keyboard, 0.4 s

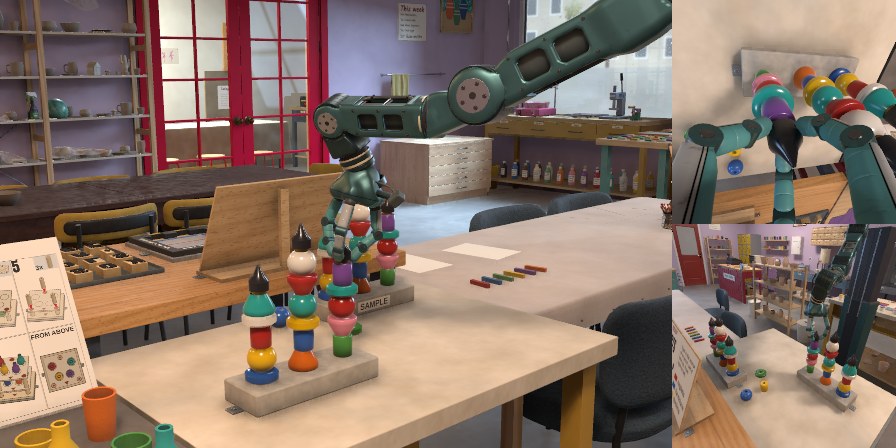R 8 315 1378, -25 97 -7, -93 -26 -26, 27, tips 0 -22 151, 19 11 152, -19 11 152. Base. Camera 549, 0 19 98, 100 1 0

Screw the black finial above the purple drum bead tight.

> r1 e47 x15 thumb 0 -4 3 index 5 3 6 middle -5 3 6
